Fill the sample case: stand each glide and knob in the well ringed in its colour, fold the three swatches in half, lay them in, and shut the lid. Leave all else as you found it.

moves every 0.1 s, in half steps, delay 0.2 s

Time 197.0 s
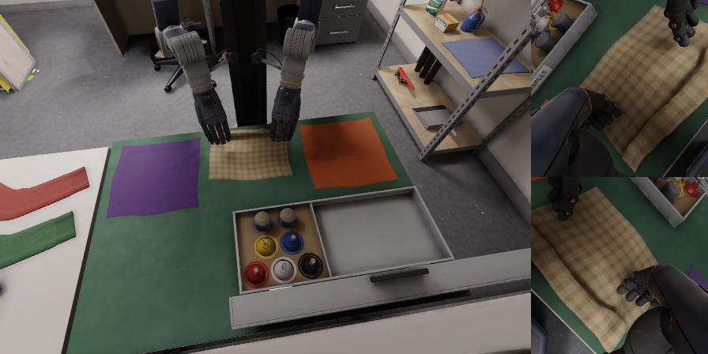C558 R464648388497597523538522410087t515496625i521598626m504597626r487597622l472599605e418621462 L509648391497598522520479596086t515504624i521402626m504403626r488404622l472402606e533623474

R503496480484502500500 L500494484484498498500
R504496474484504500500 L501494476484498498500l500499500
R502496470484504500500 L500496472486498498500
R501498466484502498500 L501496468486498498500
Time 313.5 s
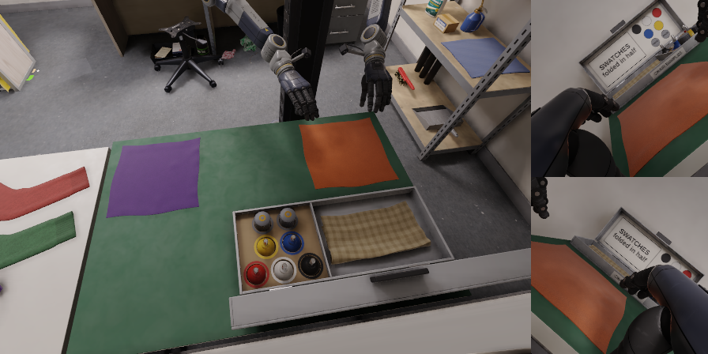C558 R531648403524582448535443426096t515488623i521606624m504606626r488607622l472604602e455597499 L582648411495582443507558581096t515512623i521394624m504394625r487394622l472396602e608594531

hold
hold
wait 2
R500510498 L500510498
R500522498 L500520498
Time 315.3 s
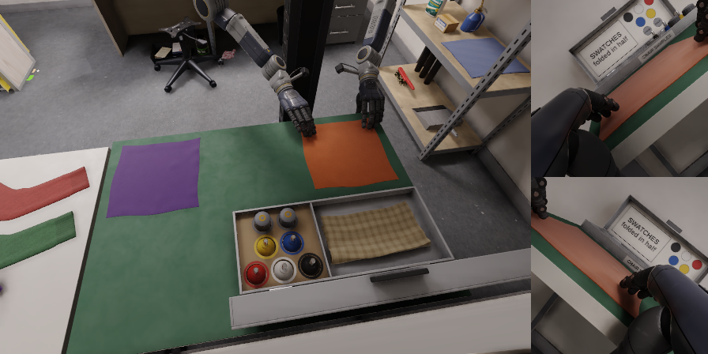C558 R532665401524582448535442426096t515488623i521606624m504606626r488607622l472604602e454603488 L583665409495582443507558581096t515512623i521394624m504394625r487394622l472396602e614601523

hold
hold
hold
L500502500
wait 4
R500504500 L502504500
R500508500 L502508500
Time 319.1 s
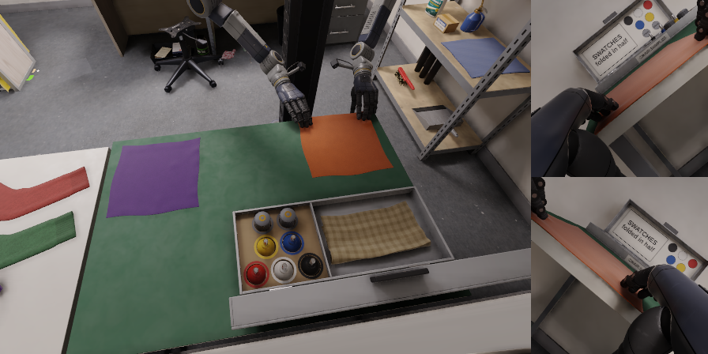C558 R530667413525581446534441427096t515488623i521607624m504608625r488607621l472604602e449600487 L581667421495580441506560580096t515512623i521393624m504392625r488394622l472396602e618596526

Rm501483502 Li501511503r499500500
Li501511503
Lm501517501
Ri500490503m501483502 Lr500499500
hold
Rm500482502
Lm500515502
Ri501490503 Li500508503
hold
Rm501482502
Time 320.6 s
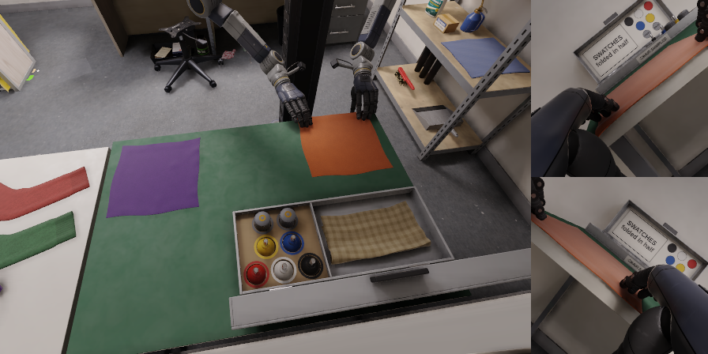C558 R530666413525580446533440427096t515488623i521605624m504607625r488607621l472604602e449600487 L581667421495580440506560580096t515513623i521394624m504393625r487393622l472396602e618596526

R497512520 L496512528
R497512522i500491502 L496514528
R497512522i500491502 L496514528
R497512520 L498512526
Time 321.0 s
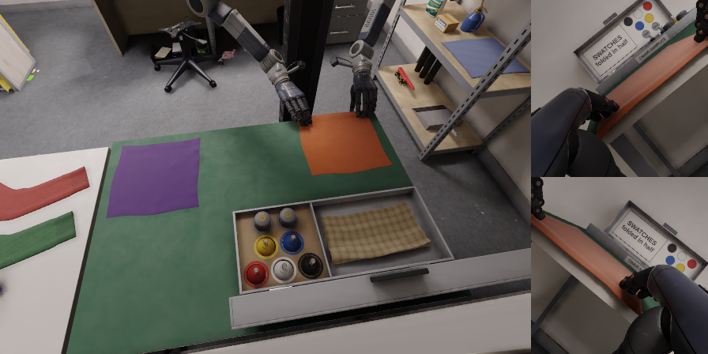C558 R530666415525580446534441427096t515488623i521604625m504606626r488607621l472604602e448599488 L581666424495580441507559580096t515513623i521395624m504394625r487393622l472396602e618595527

R497512518i500491502m501483501 L499512522
Ri500490502 L497514518
R496510512 Li501507502
Ri500489503m501484501 L498512512m501514502
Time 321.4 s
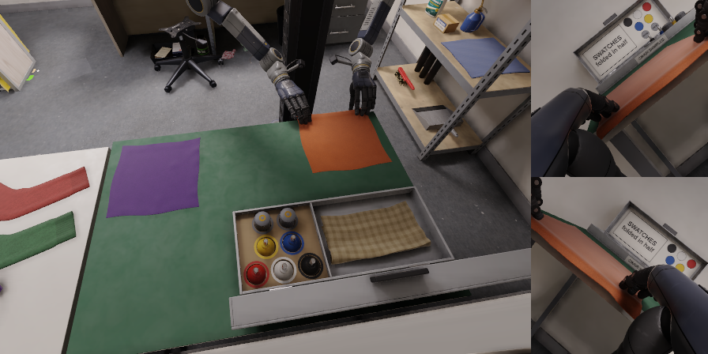C558 R530666416525581446534441427096t515488623i521603625m504605626r488607621l472604602e448598488 L580666426495581441507559580096t515513623i521395625m504395625r487393622l472396602e618593528

Ri500489503m501485501
Rm501486501 L498514512m501513502
Rm500487501 Li500505501
Ri499490502m500488501 Lm500512501
Li500504501
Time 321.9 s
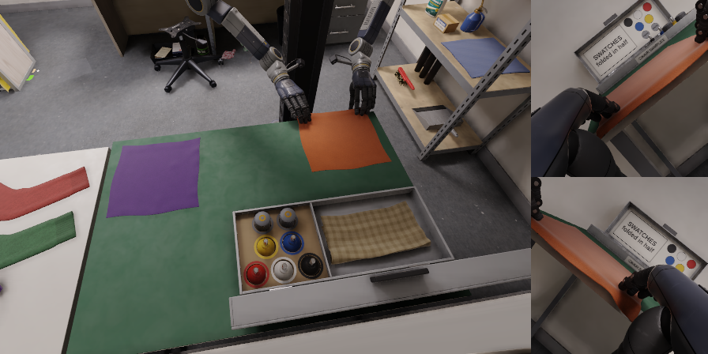C558 R530666416525581446534441427096t515488623i522602625m504603626r488607621l472604602e447598488 L580666426495580441506559580096t515513623i521396625m504395626r487393622l472396602e618593528

R499510508m500489501 L498512512
R499504506 L499504510m501511501
R497496504m501490500 L499496506i500503501
R498490502m501492500 L500492502
R498488498m501496500 L501488496i500499499m500507500
R501486492m500502500 L501486490i500496499m500503500
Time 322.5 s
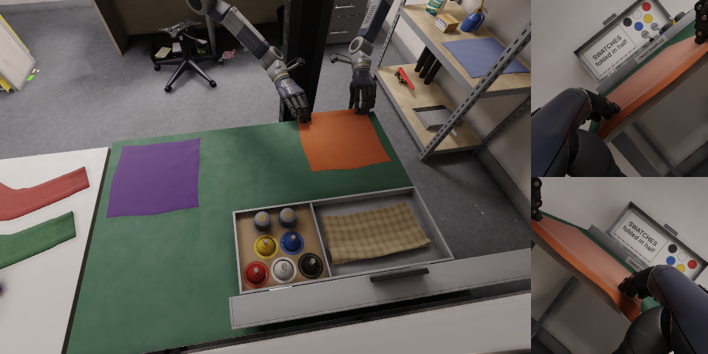C558 R530665417525581447534442426096t515488623i521599626m504600626r488607621l472604602e447598489 L580665426495581442507558581096t515513623i521399626m504398626r487393622l472396602e618592529

R501486490i500501500m499509500 L502488488i500493498m500497500
R501492494i500510498m499510499 L501494492m500491499
Ri500512497 Lm500491499
Ri500509497
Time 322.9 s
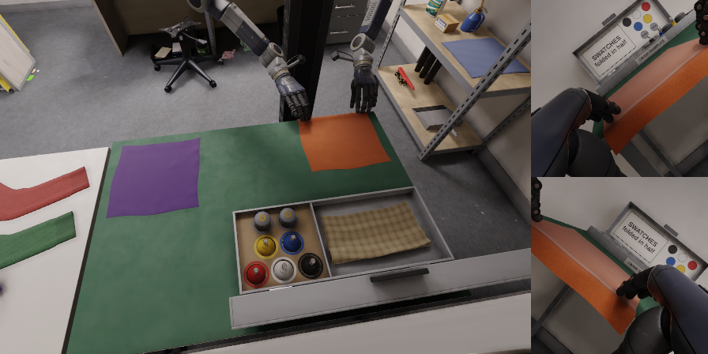C558 R530662416524582448535443426093t515488623i521593627m504599626r488607621l472604602e447596490 L580663425495582443507557582096t515513623i521398625m504403627r487393622l472396602e617591530

Li500499500
R502502498t500503501i500496501m500496500r500496500l500498501 L500500500t500497501i500503501m500503500r500504500l500502501
R505502493t500510501i500491501m500495500r500494500l500493504 L499500492t500490502i500505501m500510500r500511500l500507504
R508502485t500509501m500495500r500494500 L498500484i500505501m500504500
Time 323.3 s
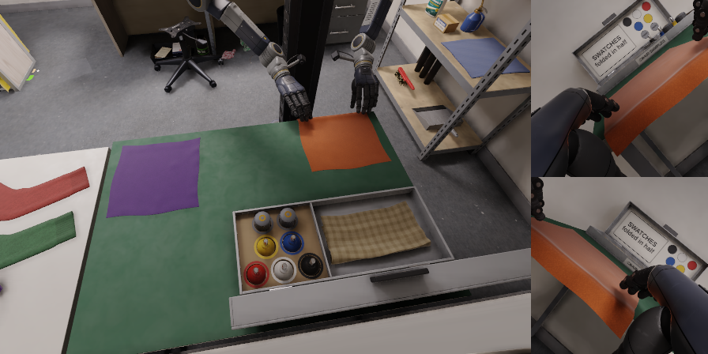C558 R530662415524582448535443426096t515488623i521605624m504606625r488607621l472604602e447596490 L581662424495582443507557582096t515512623i521395624m504394626r487393622l472396602e617591530

R511502477m500495500r500494500 L498500473i500502500m500504500r500503499l500501501
R514500472t500502500i500498500m500498500 L497500465i500498499m500503500r500501500l500501501
R516500470t500501500i501500500m500496500 L497500463i500496498
R518502470t500499500i500501500 L497500463r500501500
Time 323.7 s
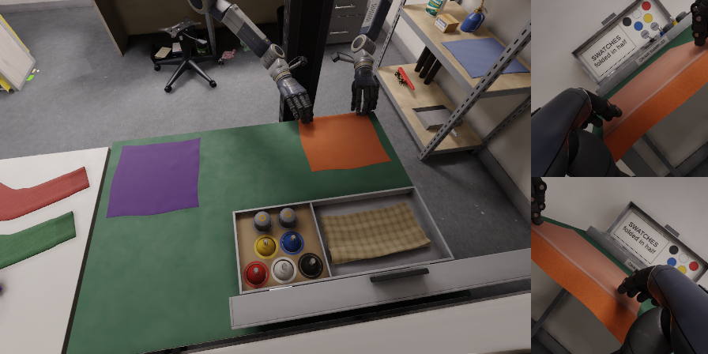C558 R532662412524582448535443426085t515498624i521596625m504599625r488599621l472598606e449598490 L580662421495582443507557582085t515503625i521405627m504401626r487403622l472402606e615593529

R516502474t500499500i500501500m500498500 L497500467
R513500478 L498498471498500500500t500497500i500493498
R508500483e518510503 L497498479t500482501i500501500m500505500
R508500489 L498500486t500501499i500496498m500500499
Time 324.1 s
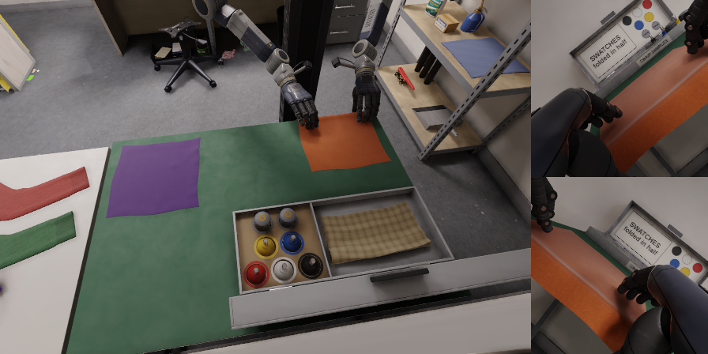C558 R536662405524582448535443426084t515497624i521596625m504596625r488597621l472597606e454603489 L579662412495582443507557582083t515502625i521405627m504404626r487404622l472403606e611599526

Li501496498m500498500
R502500498
hold
R500500500498502500500 Lt500501500
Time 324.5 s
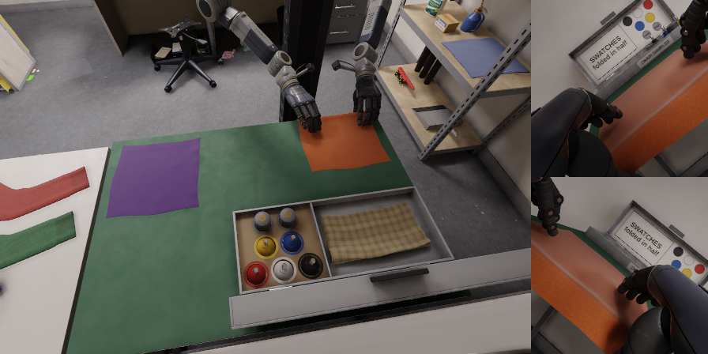C558 R537662403524582448535443426084t515497624i521596625m504596625r488597621l472597606e456604489 L579662410495582443507558581081t515501624i521405627m504404625r487404622l472403606e610600524

Li500496498
R500500500500500500500 Lt501483501i500499500m500504500r500501500l500498499
R500500500 Lt500500501i500493498m499500500r501500500l500499500
Lt500504500i500496498r500499500l500501500
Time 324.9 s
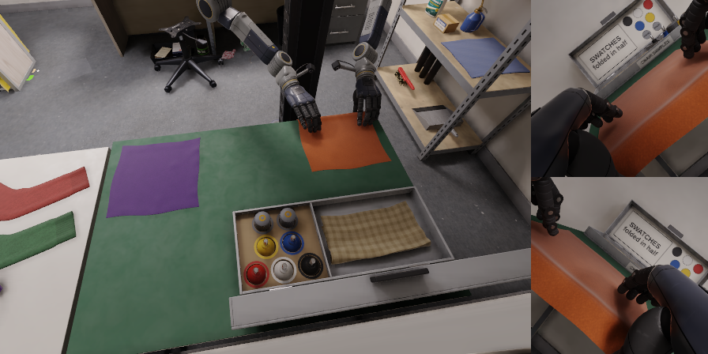C558 R537662403524582447534442426084t515497624i521596625m504596625r488597621l472597606e456604489 L579662410495582442507558581083t515502624i521405627m504404626r487404622l472403606e610600525

Li500497498m500498500r500499500
hold
Li500496498
L498500498i500496498
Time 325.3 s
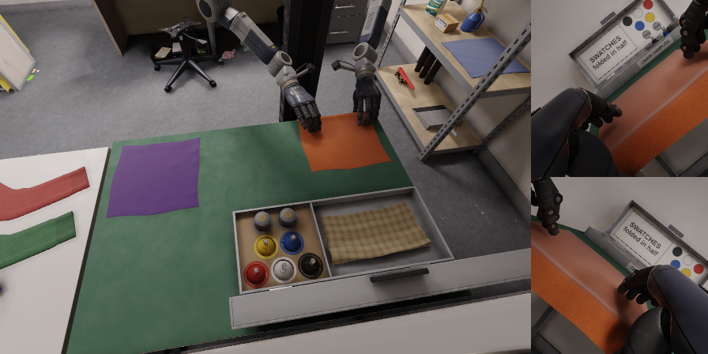C558 R537662403524582448534442426084t515497624i521596625m504596625r488597621l472597606e456604489 L579662410495582442507558581083t515501625i521404627m504404626r488403622l473406607e610600525

R501500496 L499500496t500495501i500495499m500501500r500502500l499497499
R501498492 L499500492t501476501i500504501m500506500
R501496494 L501498492502500500500t502459497i500515502m500511500
R500492498 L501494496t503458492i499520502m500512499r500501500l501500500
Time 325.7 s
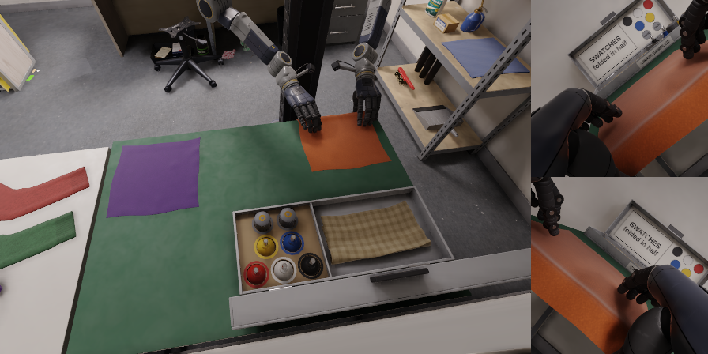C558 R537662402524582448534442426084t515497624i521596625m504596625r488597621l472597606e456605489 L579662409495582442507558581075t515494626i521404627m504406626r488405622l472405607e609601524

R498488500 L501482494t500516498i500493497m500494500r500499500l500499499
R498486502502500500500 L499476494t499522498i500491496m500490500
R499486504 L498472498t499522497i501489496m500490500
R499486508 L499484508t499512497i500497499m500497500
